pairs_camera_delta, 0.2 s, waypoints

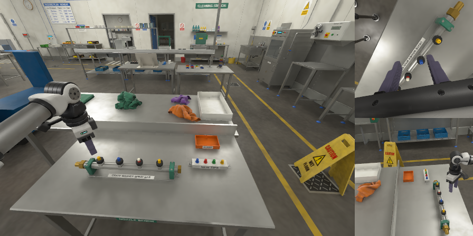R -336 113 513, 0 83 55, -69 -40 60, 50. Base. Camera 632, 0 -83 -55

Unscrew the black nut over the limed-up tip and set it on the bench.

position x=+30 y=+11 z=+19 rotation rx=+0.0 ry=+15.4 rz=+9.7 | base forward=-1 left=+0 turn_left=+0.0
